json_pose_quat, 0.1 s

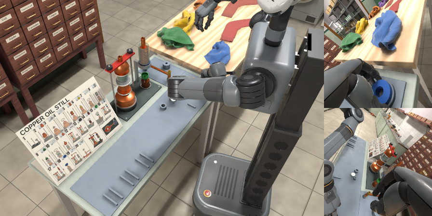R 359 -300 1119, 0 0 -100, 67 74 0, 9, tips 17 34 123, 25 60 124, 6 59 125, -13 40 67. L 283 -242 808, 1 0 -100, -55 84 0, 53, tips 17 -10 124, 26 -79 125, 6 -79 125, -13 -40 67. Base. Camera 141 992 1956, 22 -63 -74, -95 -32 0
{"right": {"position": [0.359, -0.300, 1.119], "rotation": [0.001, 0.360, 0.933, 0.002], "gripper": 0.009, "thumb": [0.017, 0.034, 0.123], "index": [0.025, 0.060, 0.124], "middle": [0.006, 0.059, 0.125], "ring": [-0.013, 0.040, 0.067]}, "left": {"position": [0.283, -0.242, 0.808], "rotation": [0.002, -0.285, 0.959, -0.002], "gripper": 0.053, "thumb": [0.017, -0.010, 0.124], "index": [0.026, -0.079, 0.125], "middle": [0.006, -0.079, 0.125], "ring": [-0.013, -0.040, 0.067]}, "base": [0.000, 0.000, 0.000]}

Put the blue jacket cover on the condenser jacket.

{"right": {"thumb": [0.017, 0.033, 0.123], "index": [0.025, 0.060, 0.125], "ring": [-0.013, 0.040, 0.066]}, "left": {"gripper": 0.035, "thumb": [0.017, -0.017, 0.123], "index": [0.026, -0.076, 0.124], "middle": [0.006, -0.075, 0.124], "ring": [-0.013, -0.040, 0.065]}, "base": [0.000, 0.000, 0.001]}
